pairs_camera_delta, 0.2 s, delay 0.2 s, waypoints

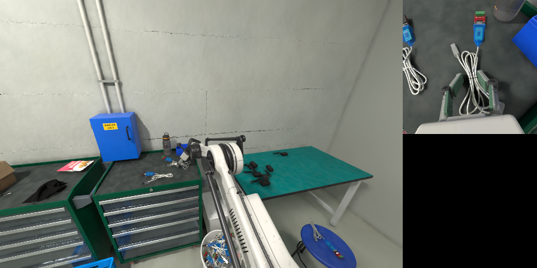R -181 241 1081, -53 68 51, 31 -41 86, 37. Base. Head -12 23. Camera 1529, 0 -92 -38

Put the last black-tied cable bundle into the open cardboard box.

position x=-1 y=+2 z=-1 rotation rx=-0.2 ry=+0.0 rz=-0.2 grip=-37 | base forward=+0 left=+1 turn_left=+0.0
